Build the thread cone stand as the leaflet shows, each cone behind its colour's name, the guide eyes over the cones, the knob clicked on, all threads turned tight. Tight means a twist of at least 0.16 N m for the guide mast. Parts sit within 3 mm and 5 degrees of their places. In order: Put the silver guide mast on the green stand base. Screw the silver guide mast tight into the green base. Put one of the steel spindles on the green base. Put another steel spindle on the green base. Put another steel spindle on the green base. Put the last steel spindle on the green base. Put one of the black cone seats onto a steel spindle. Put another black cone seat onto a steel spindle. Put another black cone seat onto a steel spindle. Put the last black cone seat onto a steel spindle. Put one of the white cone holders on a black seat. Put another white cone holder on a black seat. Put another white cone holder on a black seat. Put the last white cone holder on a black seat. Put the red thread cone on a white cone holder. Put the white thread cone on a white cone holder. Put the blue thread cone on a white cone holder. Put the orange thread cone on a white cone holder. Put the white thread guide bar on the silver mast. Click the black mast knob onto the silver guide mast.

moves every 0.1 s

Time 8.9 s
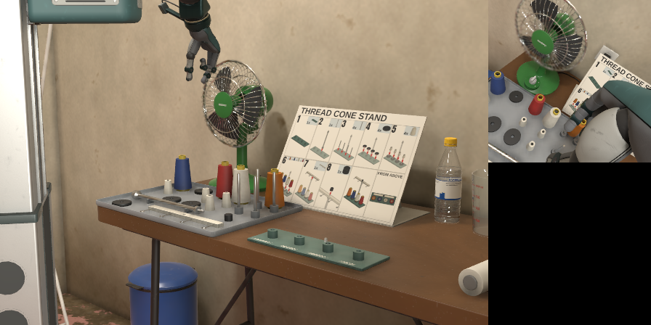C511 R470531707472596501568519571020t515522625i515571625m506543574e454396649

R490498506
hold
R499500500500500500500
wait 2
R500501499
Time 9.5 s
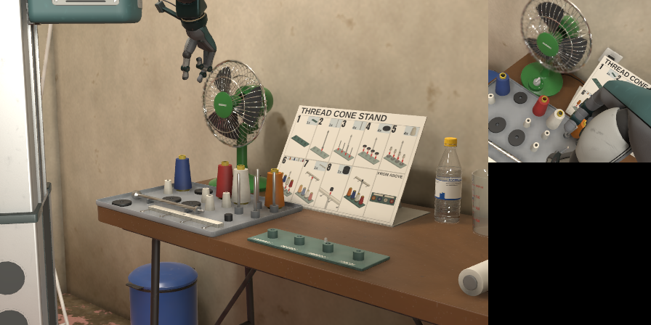C511 R468530708471596501567519571020t515522625i515571625m506543574e453395650

R500503500
R500507500e500507500
R500511500e500511499
R500514500e500515498
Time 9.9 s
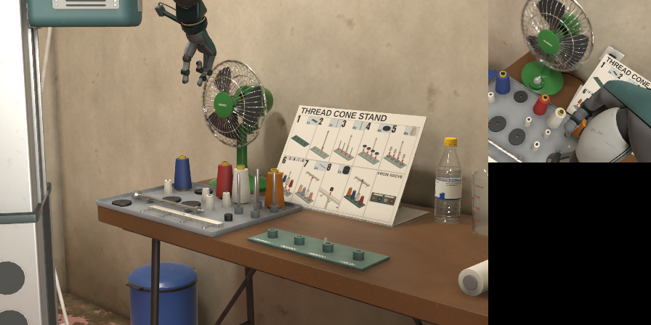C511 R468534708471596501567519571020t515522625i515571625m506543574e453398650

R500517500e500518499
R500522500e500522501
R500526500e501525503
R500527500e501525503
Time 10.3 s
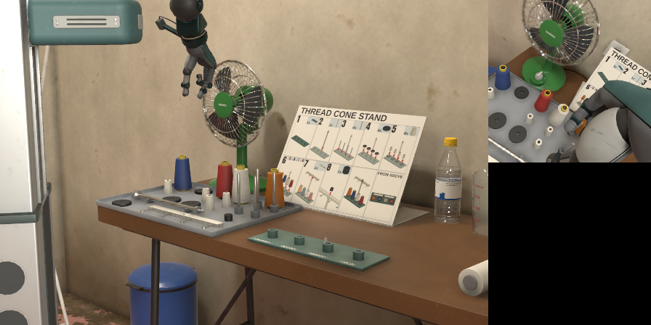C511 R468541708471596501567519571020t515522625i515571625m506543574e453407650

R500523500e501523501
R500520499e500521499
R500521499e500522500
R501521500e500521500
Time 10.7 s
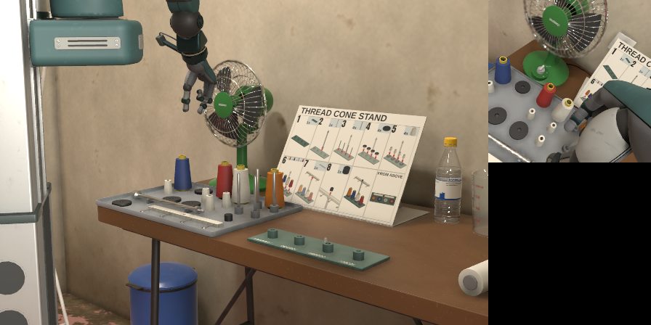C511 R468552708471596501567519571020t515522625i515571625m506543574e453416651

R501521500e500521500
R500520500e500521499
R500521500e500522500
R500521500e500521500
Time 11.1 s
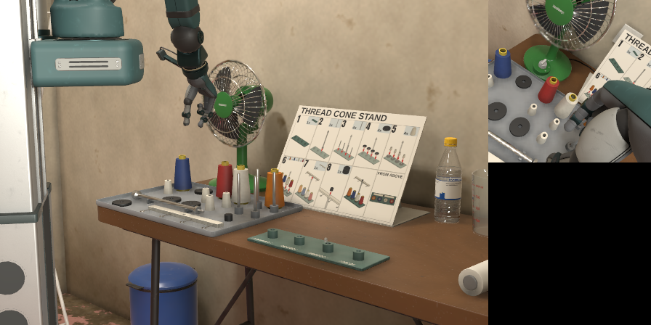C511 R468561708471596501567519571020t515522625i515571625m506543574e453425651

R500522500e500522501
R500521499e500521500
R500520499e500521500
R500520500e500520500
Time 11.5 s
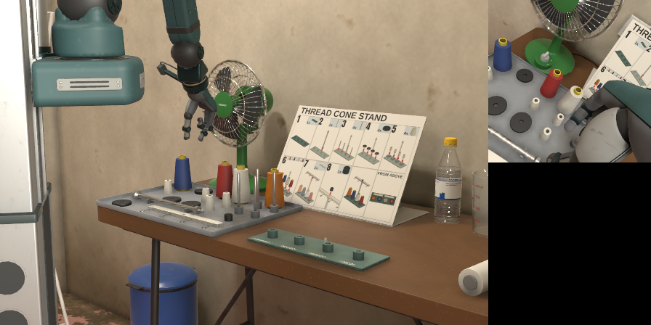C511 R468570708471596501567519571020t515522625i515571625m506543574e453434651

R500520500e500520500
R500520500e500520499
R500521500e500521499
R500522500e500522500
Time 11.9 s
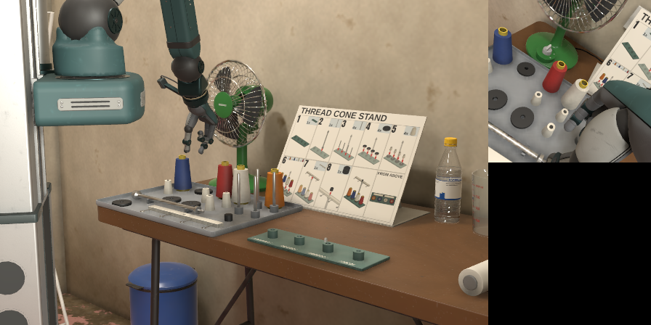C511 R468579708471596501567519571020t515522625i515571625m506543574e453443651

R500522500e500522500
R500522500e500522500
R500522499e500522500
R500521499e500521500
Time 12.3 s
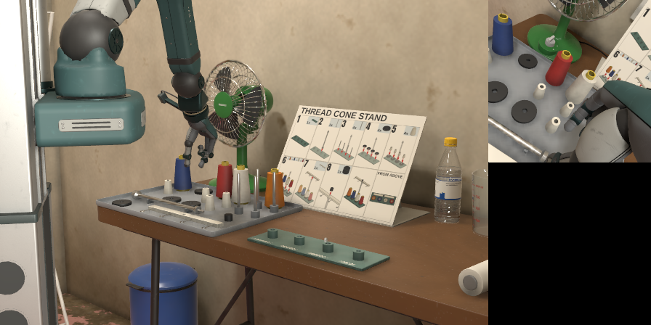C511 R468588708471596501567519571020t515522625i515571625m506543574e453452651

R500520500e500520500
R500520500e500520500
R500521500e500521500
R500521500e500522500
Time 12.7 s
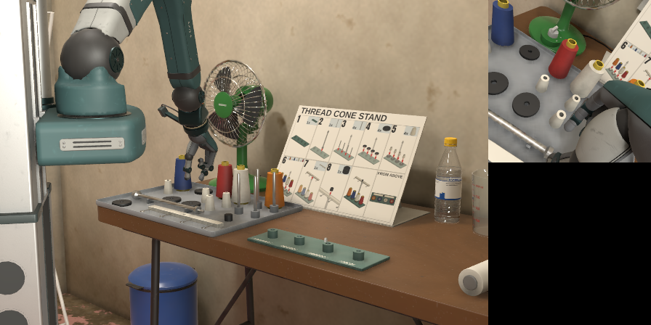C511 R468595708471596501567519571020t515522625i515571625m506543574e453461651

R500521500e500521500
R500519500e500520499
R500516500e499517497
R500511500e499513496
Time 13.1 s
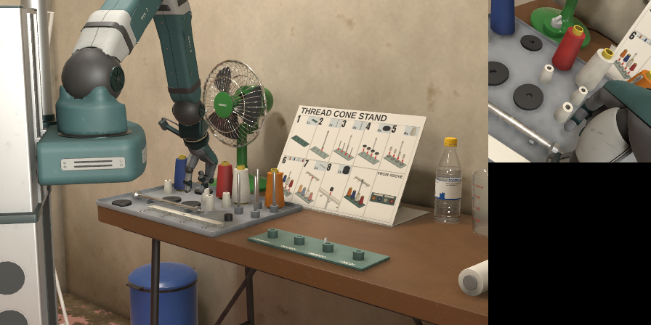C511 R468605708471596501567519571020t515522625i515571625m506543574e453469650

R500506500e499508498
R500503499
hold
hold
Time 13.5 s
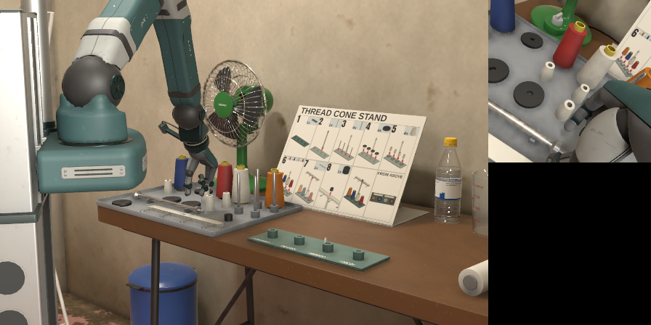C511 R468606708471596501567519571020t515522625i515571625m506543574e453471650

hold
R500502500
R502512500
R504523501
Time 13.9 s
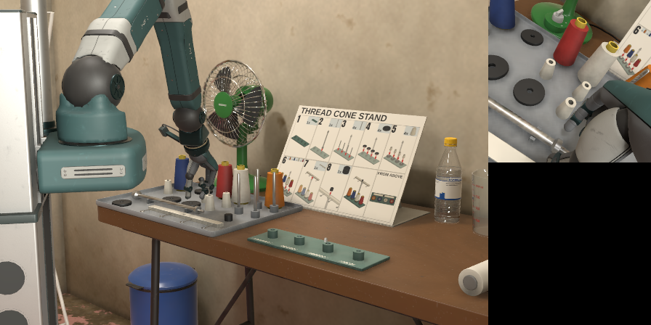C511 R469609708471596501567519571020t515522625i515571625m506543574e453473651

R504527501
R502524500
R501514500
hold
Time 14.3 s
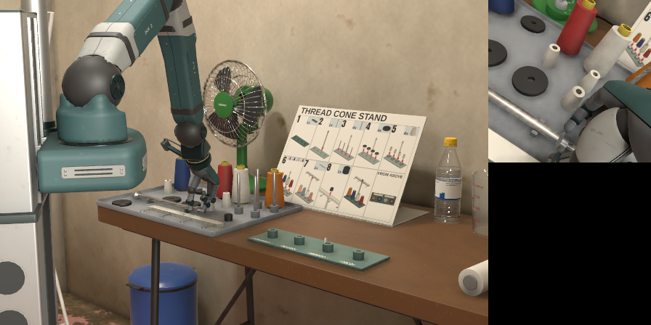C511 R469617708471596501567519571020t515522625i515571625m506543574e456480656

R500501499
hold
Rt500506500i500495500
hold
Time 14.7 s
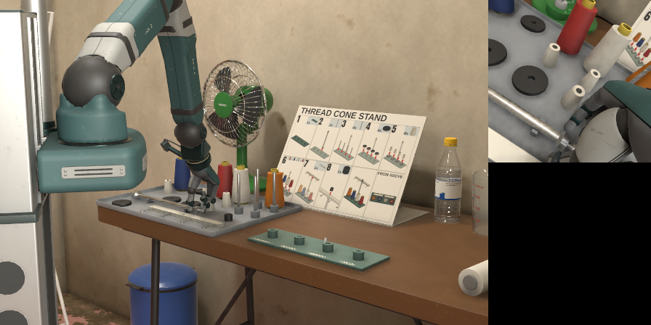C511 R469618708471596501567519571016t515525625i515569625m506543574e456480656

Rt500506500i500495500
Rt500505500i500495500
Rt500505500i500495500
Rt500504500i501495500
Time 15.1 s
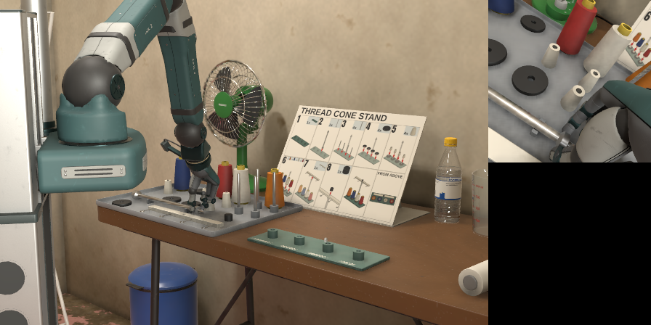C511 R469618708472596501567519571009t515530625i515564626m506543574e456480656

Rt500502499i500497499
Rt500506498i501494498m500500498
Rt500510497i501490497m500500497
Ri501491497m500500497
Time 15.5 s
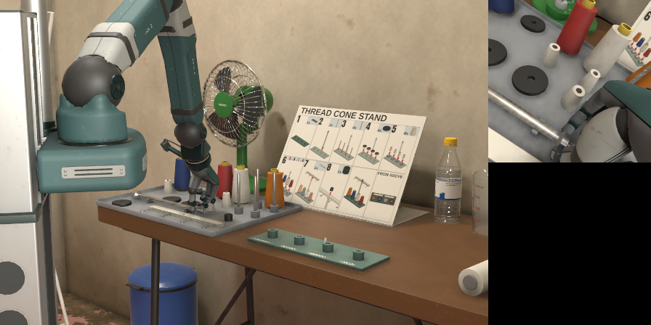C511 R469618708471596501567519571008t515531624i515563625m506543573e456480656

R500498500m500500497
R500489501501500500500m500500497
R499478501502500499500t501510497i501492498m500500497
R496466503505500499500
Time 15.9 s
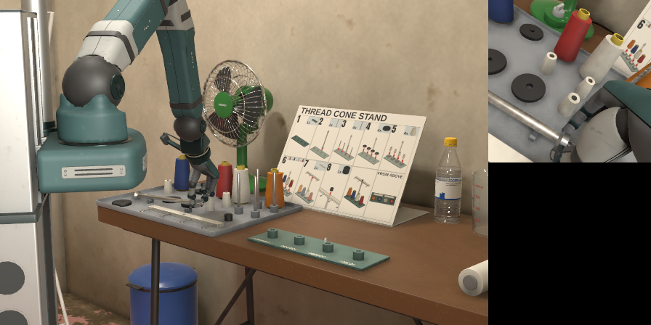C511 R469612708472596503568517572007t515531624i515563625m506544568e455477654

R493458505507500499500m500500497
R489452508510500499500
R485450510512501499500t501508498i502490498m500500497
R481450514512501500500
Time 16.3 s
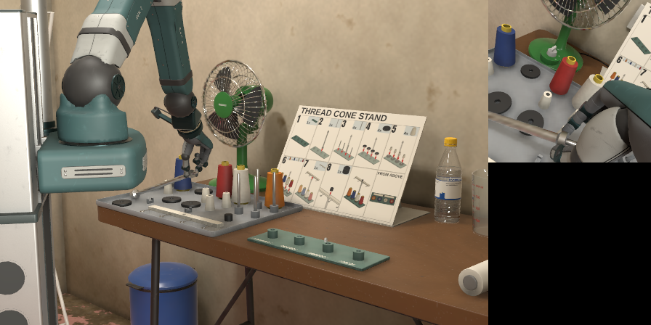C511 R465592712474595518569505573007t516532624i515563626m506544565e449464644

R479452517511500501500m500501497
R476455521508500503500
R473459524506500505500
R470462527506500506500
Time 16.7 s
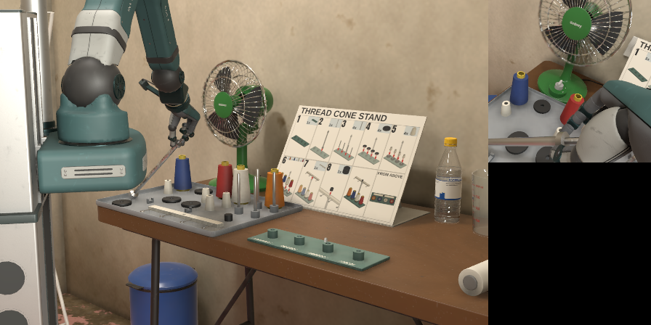C511 R455573722470591529569500573008t516531624i516563626m506545563e441456635

R468465529506500506500
R465469531506499507500
R464473532505498506500
R465479531503496503500
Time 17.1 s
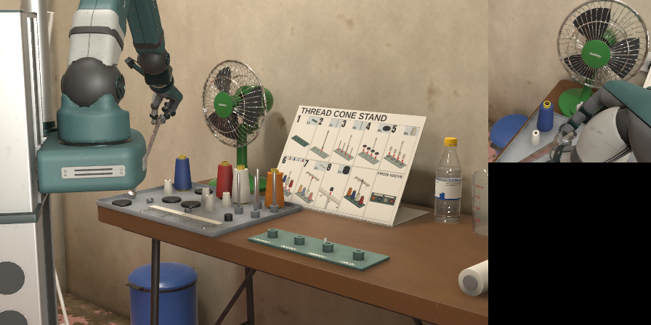C511 R441561735462586535567500574008t516531624i516563626m506545563e436454633

R468483529501493500500
R471488526498492498500
R475491522497491496500
R479494519497491495500
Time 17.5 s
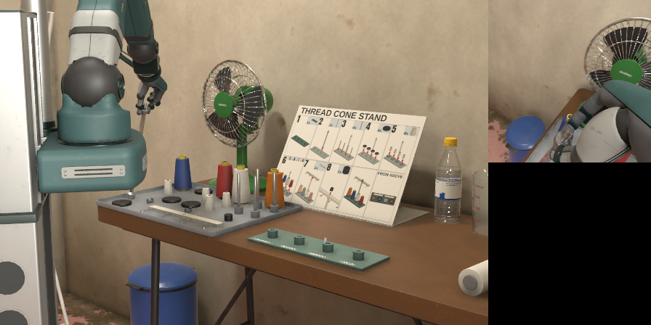C511 R430556745462588527558500582008t516531624i516563626m506545563e432456636

R482496516497491495500
R483497515497491494500
R485497513497490494500
R486498512497491494500
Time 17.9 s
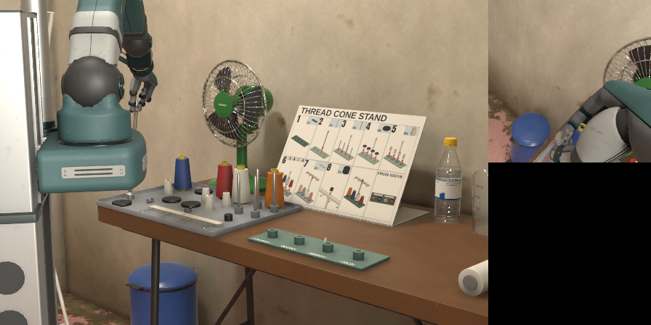C511 R424555751467593518546500589008t516531624i516563626m506545563e430458640

R487499512497491494500
R487499511497491494500
R488500510498491494500
R491500507498491494500
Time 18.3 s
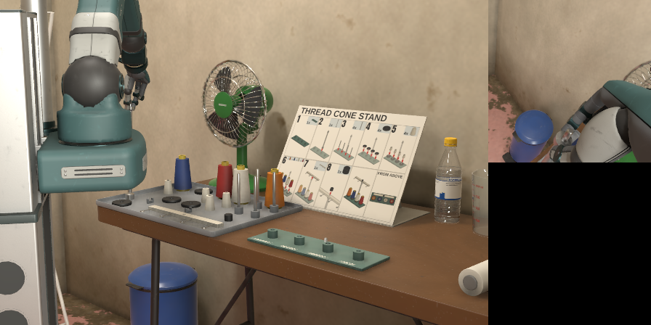C511 R419555755473596510534500594008t516531624i516563626m506545563e428462644

R494500504498491493500
R497500502498491493500
R498500501499491493500
R498500501499491493500
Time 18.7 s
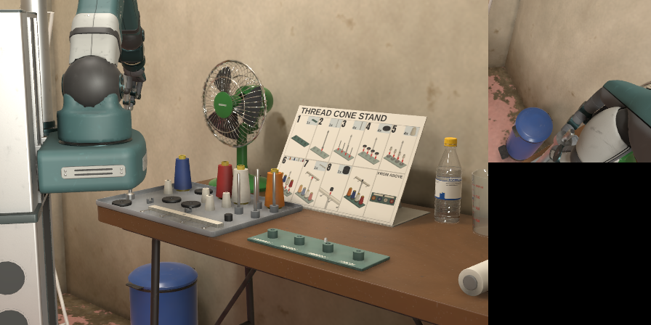C511 R418555756482598505521499598008t516531624i516563626m506545563e428463646

R498500501499491493500
R499500500499491493500
R499500500499491493500
R498500500499491493500
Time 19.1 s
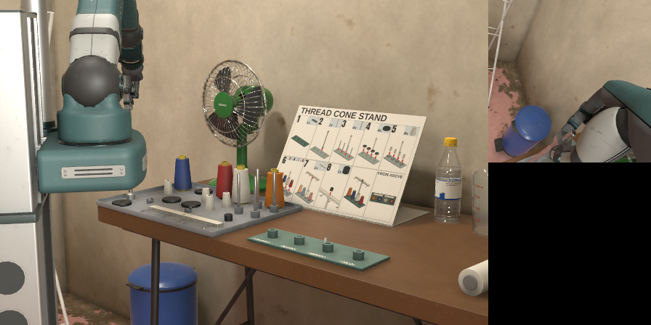C511 R418555756490600501509500600008t516531624i516563626m506545563e427464647

R498500500500491494500
R499500500500491494500
R499500500500493495500
R499500500500496497500
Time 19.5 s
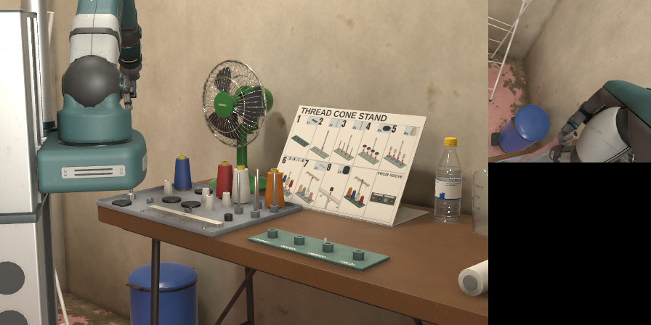C511 R418555756499600500497500600008t516531624i516563626m506545563e427464647

hold
hold
hold
R500500495
R501500490
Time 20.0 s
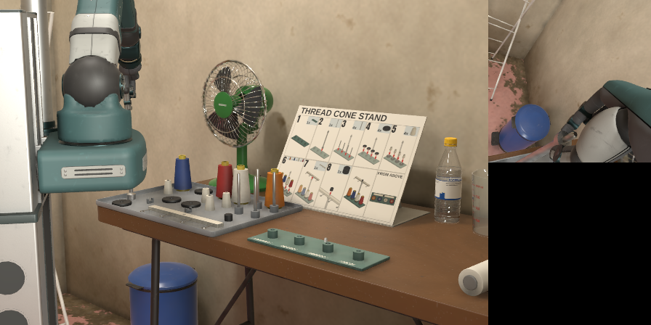C511 R418555755500600500496500600008t516531624i516563626m506545563e426464647

R501500492
hold
R500500500
hold
R500500499t501506499i501493498
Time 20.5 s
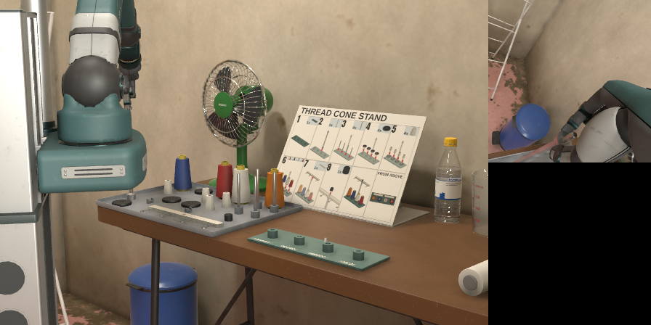C511 R418555753500600500496500600009t516530624i516563626m506545563e427463645

Rt500502499i500498499
Rt500499500i500501500
Rt500497500i500503500
Rt500495500i500505500
Rt500495500i500505500m500499505
Rt499498500i499503500m500498507
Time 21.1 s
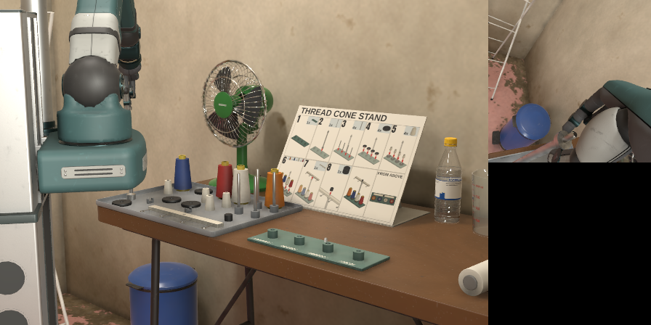C511 R418555753500600500496500600016t516526624i516568626m506544564e427463645

Ri499500500m500499507
Rm500500503
Rm500500502
R500499500m500500502
Rm500500502
Rm500500502
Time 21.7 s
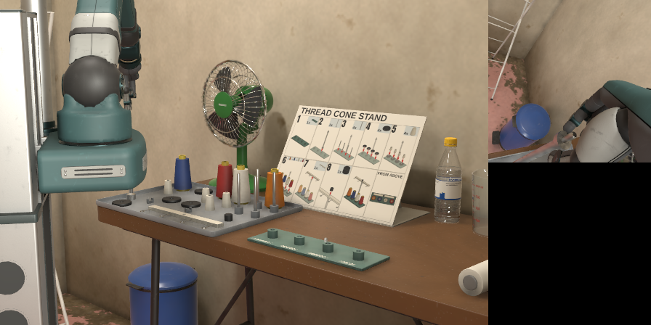C511 R418555753500600500496500600015t515525624i515569626m506543572e427463645

Rm500500502
Rm500501502
Rt500505500i500493500
hold
Rt500505500i501493500
Rt500502500
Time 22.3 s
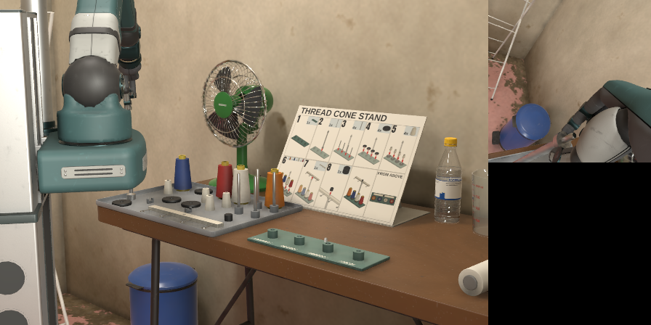C511 R418555753500600500496500600010t515529625i515563626m506543574e427463645

Rt500506498i501492497m500500499
Rt501513496i502485495m500500497
Rt502519494i503481493
R500498500i503483494m500500497
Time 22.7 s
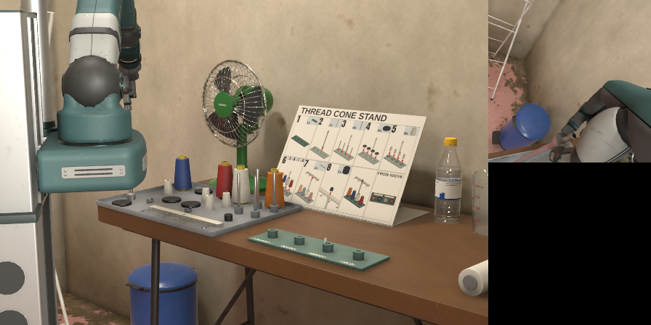C511 R418555753500600500496500600008t515530624i516561625m506544572e427463645

R501496499t502519494i503482494m500500497
R503493497m500500497
R505491495m500500497
R509487492500501500500
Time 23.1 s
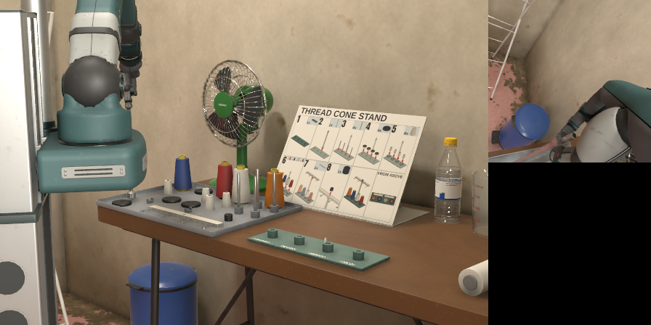C511 R419552752500600500496500600008t515530624i516561626m507544568e427461644

R514485489500502500500i503482493m500500497
R520483483500504500500
R526484478499505500500m500500497
R531484473499506500500
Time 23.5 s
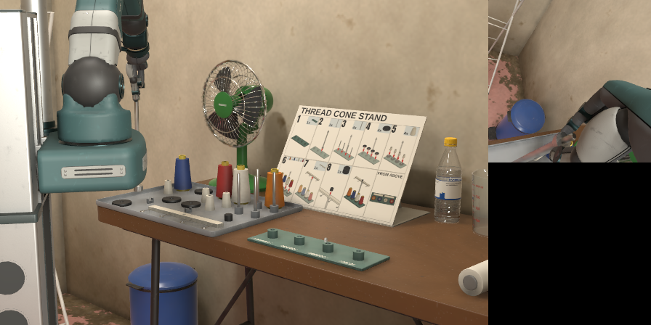C511 R427546746500600500501500600008t515530624i516561626m507544565e429456637

R535485470499506500500
R538487467500507500500m500501498
R541488465500508500500
R542489465499509500500
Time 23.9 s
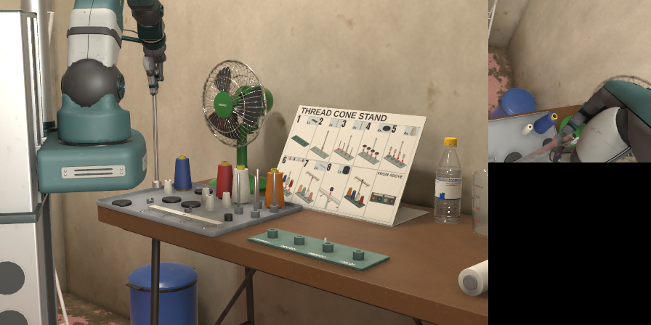C511 R442541732500600501512499599008t515530624i516561626m507545563e433449624

R542490465499509500500
R543490464499510500500
R544490464500510500500
R544489464500511500500
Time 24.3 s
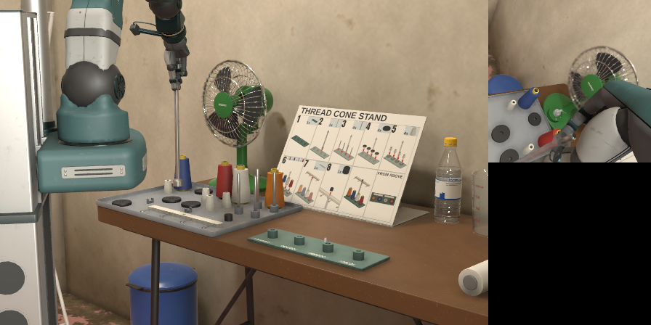C511 R456537720500600500524500597008t515530624i516561626m507545562e435445612

R544490464499511500500
R544490464499511500500
R544490464499512499500
R544490463499512499500
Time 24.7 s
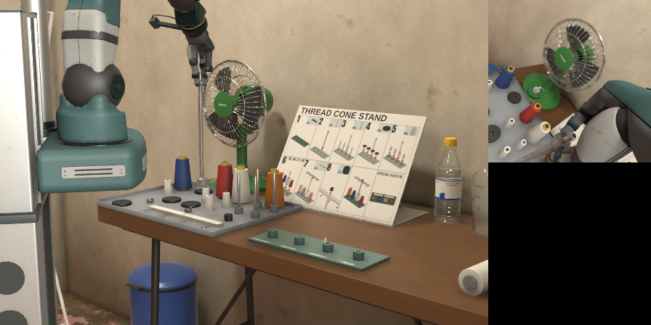C511 R475533703500600500541500591008t515530624i516561626m507545562e434443602

R545490463499512499500
R545490463500513500500
R545489463500513500500
R545490462499513500500
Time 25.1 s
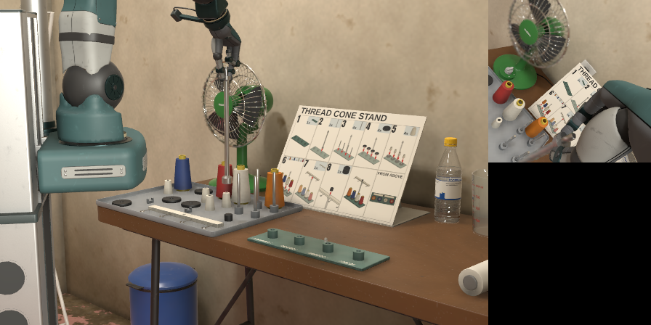C511 R490529690500600501555500583008t515530624i516561626m507545562e433442595

R544490463499513500500
R545490462500514499500
R545490462500513499500
R545490462499513499500
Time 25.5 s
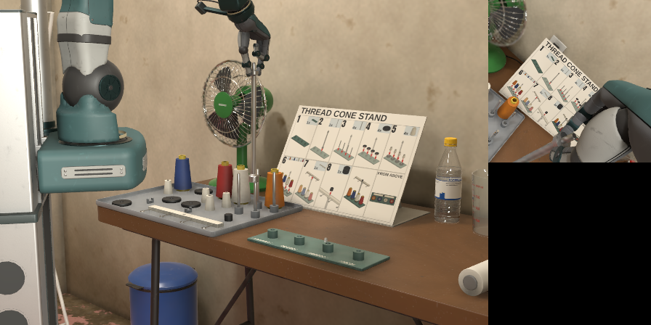C511 R509525674500600501572500570008t515530624i516561626m507545562e432442592

R544491462499513500500
R544494462500513500500
R543497463500513499500
R541502464499512499500
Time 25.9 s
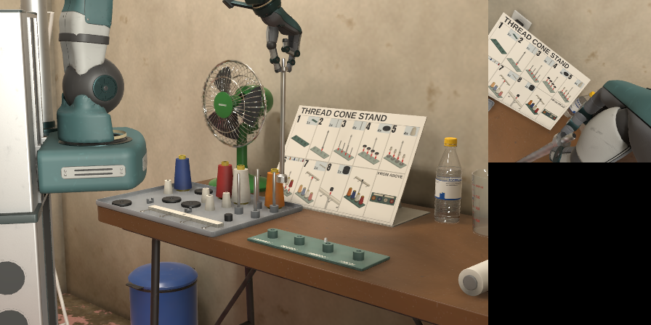C511 R524522661500600500582500557008t515530624i516561626m507545562e434442593

R538506466499510500500
R535513469499509500500
R531519472500508499500
R526525477500507499500t503519494
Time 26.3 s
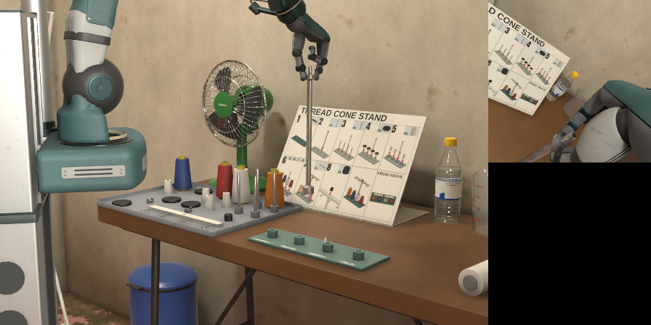C511 R539527648499600500590500543008t515530624i516561626m507545562e441443596

R521528481500505499500
R515530486500504499500
R511530489
R507527492500502500500
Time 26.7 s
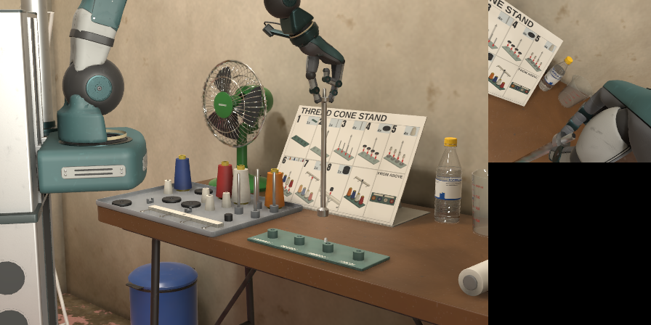C511 R545538642500600500592500538008t516530624i516561626m507545562e449445598

R505523495
R502517498
R501513498
R500507499
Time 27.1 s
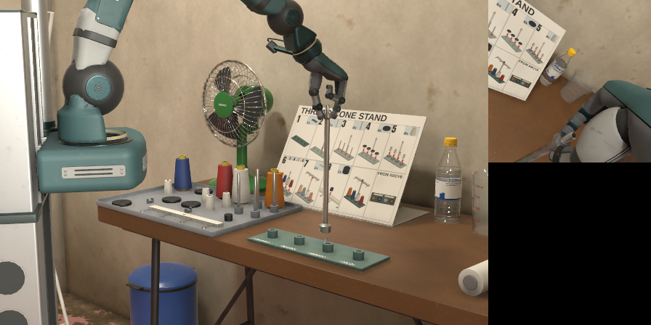C511 R547547641500600500593500537008t516530624i516561626m507545562e453446599

R500504499
R500502500500500500500
hold
hold
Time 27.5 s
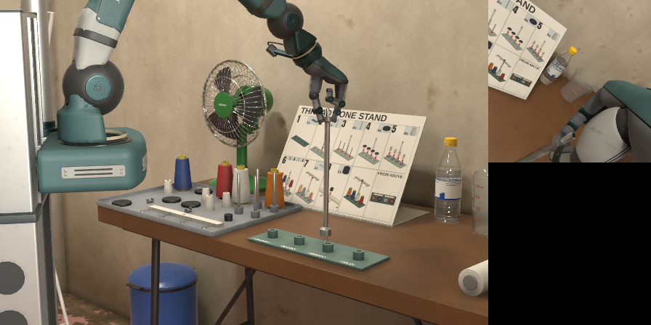C511 R547549641500600500593500537008t516530624i516561626m507545562e454446600

hold
hold
R500499500
hold
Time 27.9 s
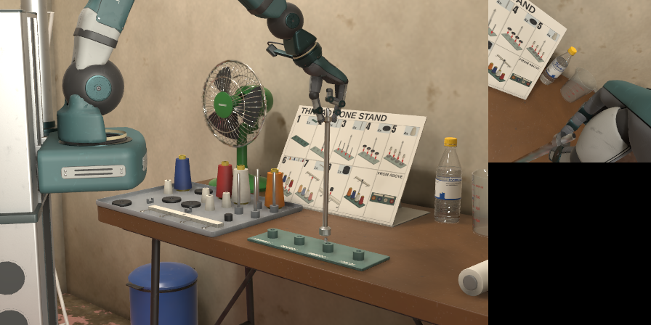C511 R547549641500600500593500537008t516530624i516561626m507545562e454446600

hold
hold
hold
hold
